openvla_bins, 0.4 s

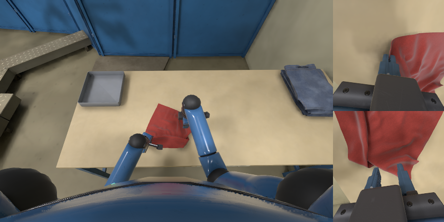R 104 65 852, -1 44 90, -4 -90 44, 38. L -104 182 883, 10 21 97, 43 -89 15, 3. Base. Head 0 60. Camera 1685, 0 -50 -87

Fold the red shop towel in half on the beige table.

94 118 146 121 114 100 103 127 126 127 110 134 172 11 128 128 128 128 128
